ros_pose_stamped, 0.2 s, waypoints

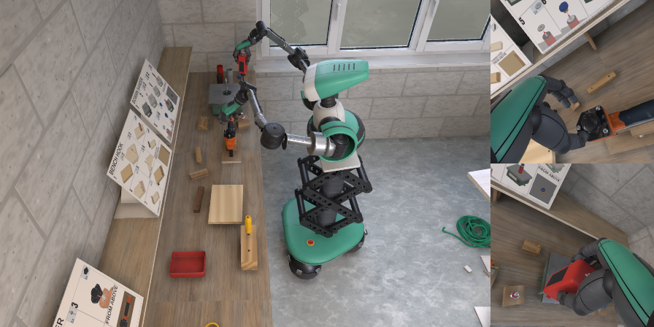R 459 -412 1214, 1 -1 -100, 95 -31 1, 35, tips 18 21 124, 20 72 126, 4 71 125, -13 68 121, -28 68 109. L 542 -100 1044, 0 -1 -100, -99 -13 0, 47, tips 15 -16 124, 23 -78 125, 6 -78 125, -10 -40 66, -21 -39 60. Base. Camera 475 1514 2256, 0 -73 -69, -100 3 -3
right_pose: {position: {x: 0.4589, y: -0.4124, z: 1.2141}, orientation: {x: 0.809, y: 0.588, z: 0.000, w: 0.004}}
right_gripper: {position: 0.0354}
right_thumb: {thumb_x: 0.0178, thumb_y: 0.0212, thumb_z: 0.1242}
right_index: {index_x: 0.0204, index_y: 0.0719, index_z: 0.1256}
right_middle: {middle_x: 0.0037, middle_y: 0.0713, middle_z: 0.1250}
right_ring: {ring_x: -0.0128, ring_y: 0.0682, ring_z: 0.1214}
right_little: {little_x: -0.0280, little_y: 0.0683, little_z: 0.1091}
left_pose: {position: {x: 0.5416, y: -0.1005, z: 1.0438}, orientation: {x: 0.752, y: -0.659, z: 0.003, w: 0.004}}
left_gripper: {position: 0.0472}
left_thumb: {thumb_x: 0.0149, thumb_y: -0.0157, thumb_z: 0.1241}
left_index: {index_x: 0.0232, index_y: -0.0778, index_z: 0.1251}
left_middle: {middle_x: 0.0064, middle_y: -0.0779, middle_z: 0.1250}
left_ring: {ring_x: -0.0098, ring_y: -0.0403, ring_z: 0.0662}
left_little: {little_x: -0.0214, little_y: -0.0391, little_z: 0.0598}
base: {forward: 0.0000, left: 0.0000, turn_left: 0.000}

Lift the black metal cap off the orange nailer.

right_pose: {position: {x: 0.4590, y: -0.4119, z: 1.2150}, orientation: {x: 0.809, y: 0.588, z: 0.000, w: 0.004}}
right_gripper: {position: 0.0206}
right_thumb: {thumb_x: 0.0193, thumb_y: 0.0620, thumb_z: 0.1082}
right_index: {index_x: 0.0200, index_y: 0.0483, index_z: 0.1184}
right_middle: {middle_x: 0.0042, middle_y: 0.0596, middle_z: 0.1212}
right_ring: {ring_x: -0.0116, ring_y: 0.0642, ring_z: 0.1201}
right_little: {little_x: -0.0279, little_y: 0.0682, little_z: 0.1091}
left_pose: {position: {x: 0.5432, y: -0.0989, z: 1.0153}, orientation: {x: 0.752, y: -0.659, z: 0.003, w: 0.004}}
left_gripper: {position: 0.0469}
left_thumb: {thumb_x: 0.0151, thumb_y: -0.0155, thumb_z: 0.1240}
left_index: {index_x: 0.0232, index_y: -0.0777, index_z: 0.1251}
left_middle: {middle_x: 0.0064, middle_y: -0.0775, middle_z: 0.1250}
left_ring: {ring_x: -0.0098, ring_y: -0.0403, ring_z: 0.0663}
left_little: {little_x: -0.0209, little_y: -0.0384, little_z: 0.0594}
base: {forward: 0.0000, left: -0.0001, turn_left: 0.000}
